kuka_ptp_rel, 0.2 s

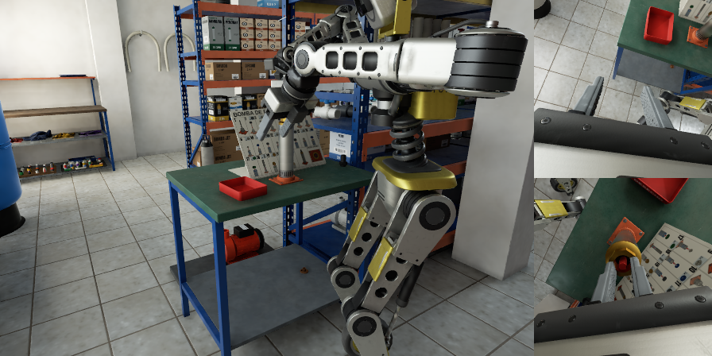R joints 2 129 -13 129 -55 57 -58, 303 -337 270, 2 12 -99, 98 -18 0, 22. L joints 93 83 -88 135 -84 53 -4, 373 192 286, 37 -53 -77, -82 -57 0, 56. Torso joints 433. Base. Camera 401 995 426, -1 -95 -30, -100 2 -2

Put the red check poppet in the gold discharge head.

R: GRIP(27.9)
